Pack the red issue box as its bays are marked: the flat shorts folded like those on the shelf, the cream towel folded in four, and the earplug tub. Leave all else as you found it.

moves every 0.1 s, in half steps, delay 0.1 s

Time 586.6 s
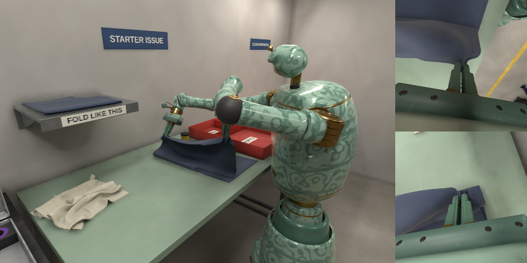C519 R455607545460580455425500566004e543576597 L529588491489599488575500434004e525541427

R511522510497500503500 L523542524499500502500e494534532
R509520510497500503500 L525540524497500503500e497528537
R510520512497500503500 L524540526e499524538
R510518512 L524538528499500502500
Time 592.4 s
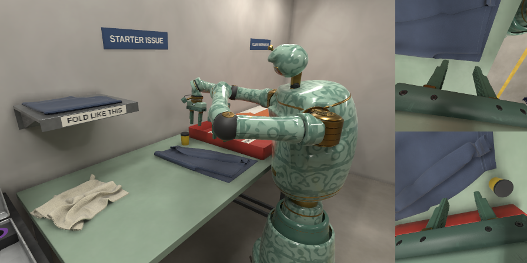C519 R496596565494600494425500566050e555558612 L524594499500600500575500434049e524555429

R488514476502494501506 L505522508500492500509
R481522465503490499500 L508532512500490500500e498528510
R477524457503490497505 L510538514500488500506e500534513
R476526455503490497500 L509540516500488500500
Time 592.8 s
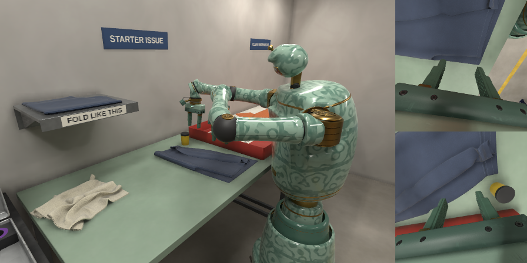C519 R493599561495600494422500562056e551560609 L525598500500600500578500438058e523558430

R476526455503488499504 L509540516500488500506
R476526455503488499500 L512542515502486501500
R476526455503488499504 L511542517502486501505
R476526455504488500500 L509540516499488502500
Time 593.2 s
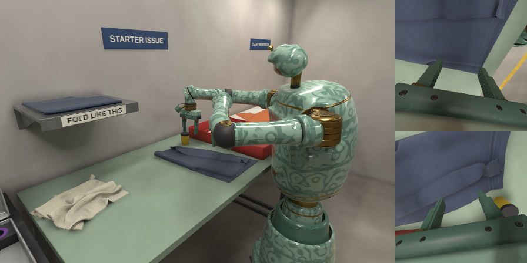C519 R487606551498600497416500555069e541563598 L527608504500600500585500447075e524566434

R476528455504488500504 L509540516499488502506
R478528456503488499500 L510540514500488500500
R477530457503488499500 L512542515502486501505e506536513
R481536465502492501500 L511540517502486501500e508538514
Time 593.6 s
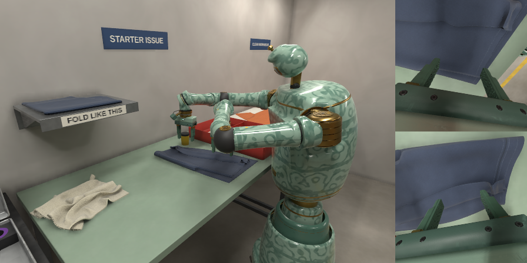C519 R482612541500600499412500547073e535566588 L528617507500600500589500455086e525572437

R486542474502496501500 L511540517500488500503
R490548481 L510538519500490500500
R494554487 L511538521500492500500
R498556495 L511536523
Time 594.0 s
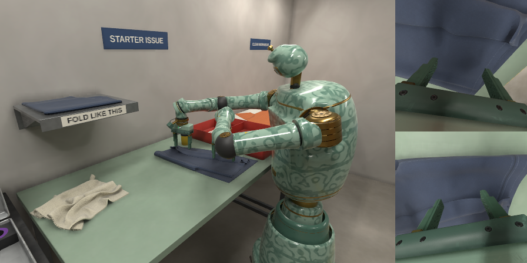C519 R478622536500600501410500544073e533572582 L530626511500600500593500463089e527578441

R500552500 L510534525
R502540507 L509526521502500501500
R505528510 L509518516
R507514515 L507508515
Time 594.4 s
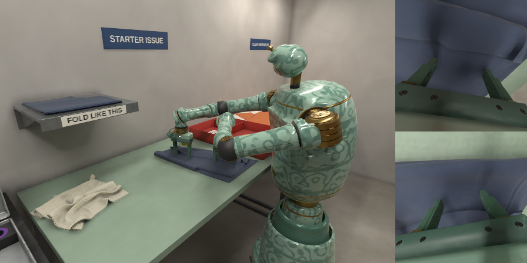C519 R478632536500600500410500545073e534578583 L532633516500600500593500464089e529582445

R510504519 L508502518
R511498521 L509498521
R511498521 L509498522
R509498521 L509498522
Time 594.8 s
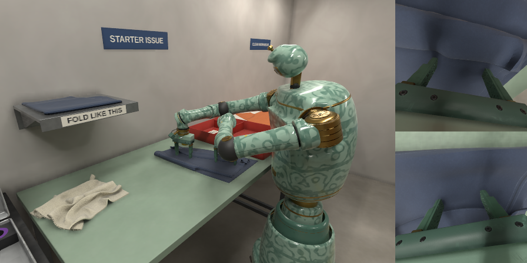C519 R480633540500600500410500544073e536578586 L534633519500600500593500464089e530582448

R509498521 L509500521
R509498521 L509498521
R509498521 L509498521e509506522
R509498521 L511498523
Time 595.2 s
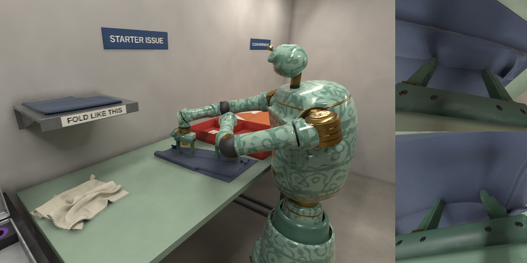C519 R482633545500600500410500544073e539578591 L536633525500600500593500464089e531582454

R509498521 L509500521
R506498513 L506500513
hold
hold
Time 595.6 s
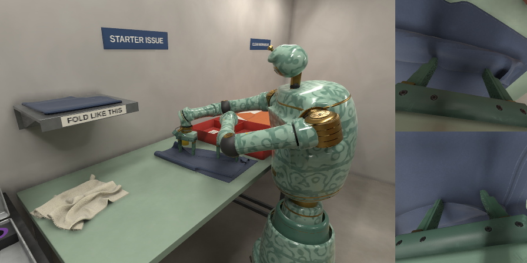C519 R483633548500600500410500544073e540578593 L537633528500600500593500464089e532583457

hold
hold
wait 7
R505500508 L505498508503500499500
R510498519 L508498518505500498500
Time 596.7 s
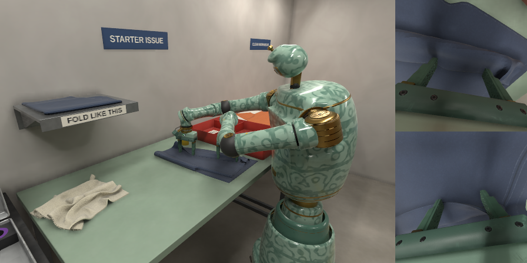C519 R483633548500600500410500544073e540578593 L537633528500600500593500464089e532583457

R511498523 L511498523507500498500
R511498521 L511496523507500498500
R511500521 L509496521507500498500
R511498521 L511498521507500498500
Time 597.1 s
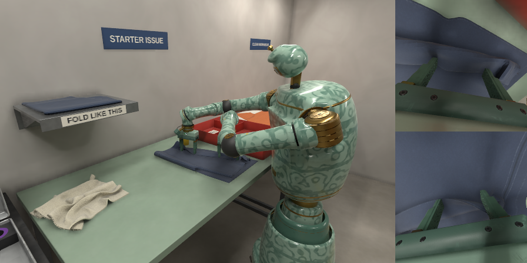C519 R486633553500600500410500544073e544578598 L539633533502600506593500464089e534584459

R509498522 L511498521507500498500
R509498522 L511498521507500498500
R511498521 L509496521510500497500
R511496521 L509494521510500495500
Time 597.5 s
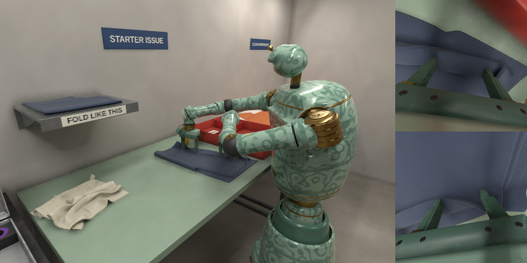C519 R488633557500600500410500545073e546577600 L541633537504599510593500464089e535585461

R511494521 L511494521513500494500
R511494521 L512494524512500496500
R511496521 L511494521512500496500
R509496521 L511494521512500496500
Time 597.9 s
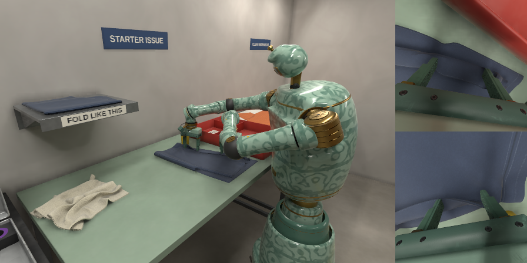C519 R490632562500600500410500544073e549577604 L543632542507598518593500464089e536587461

R506496513
L502498505
hold
hold
hold
